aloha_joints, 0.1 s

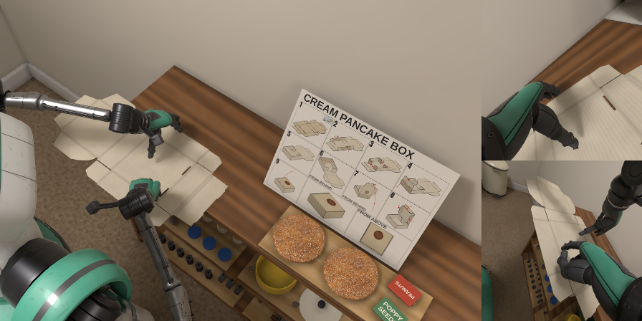R joints 27 28 -52 127 22 -78 19, 363 22 794, 0 -1 -100, 71 71 -1, 0, tips 33 78 94, 28 110 121, 5 40 64, -10 38 59, -22 37 55. L joints 75 44 -85 105 36 -67 70, 553 116 808, 1 0 -100, -100 0 -1, 96, tips 15 12 123, 21 -106 124, 4 -107 125, -13 -107 122, -28 -104 102. Torso joints 222. Base. Camera 13 -578 1948, 45 35 -82, 61 -79 0
[1.316, 0.768, -1.486, 1.829, 0.622, -1.174, 1.229, 1.00, 0.015, 0.012, 0.123, 0.021, -0.106, 0.124, 0.004, -0.107, 0.125, -0.013, -0.107, 0.122, -0.028, -0.104, 0.102, 0.471, 0.493, -0.913, 2.221, 0.387, -1.354, 0.331, 0.00, 0.033, 0.078, 0.094, 0.028, 0.110, 0.121, 0.005, 0.040, 0.064, -0.010, 0.038, 0.059, -0.022, 0.037, 0.055, 0.222, 0.000, 0.000, 0.000]

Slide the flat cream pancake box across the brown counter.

[1.269, 0.749, -1.502, 1.789, 0.569, -1.134, 1.248, 1.00, 0.014, 0.011, 0.123, 0.021, -0.106, 0.124, 0.004, -0.106, 0.125, -0.013, -0.107, 0.122, -0.028, -0.104, 0.102, 0.471, 0.493, -0.913, 2.221, 0.387, -1.354, 0.331, 0.00, 0.033, 0.078, 0.094, 0.028, 0.110, 0.121, 0.005, 0.040, 0.064, -0.010, 0.038, 0.059, -0.021, 0.037, 0.055, 0.222, 0.000, 0.000, 0.000]
